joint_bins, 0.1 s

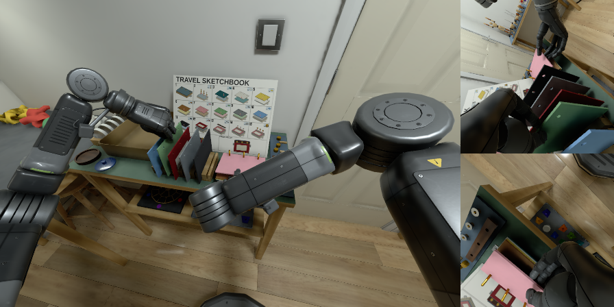R joints 114 3 -109 116 57 -93 -61, 483 7 871, 98 -10 -15, -16 -8 -98, 15, tips 15 33 124, 21 61 125, 4 64 125, -12 61 122, -27 63 109. L joints 75 45 -32 89 94 -91 -69, 571 245 949, 42 -5 -91, 12 99 0, 0, tips 15 -40 124, 16 -53 126, 6 -44 67, -9 -40 60, -21 -39 54. Torso joints 173. Base. Head 4 33. Camera 173 8 1258, 73 6 -68, 7 -100 -1

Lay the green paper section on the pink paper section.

131 125 132 134 131 122 133 40 128 128 128 128 128 128 128 126 128 128 128 128 128 128 128 139 124 128 122 129 120 132 0 128 128 128 128 128 128 128 128 128 128 128 128 128 128 128 128 128 128 128 128 128
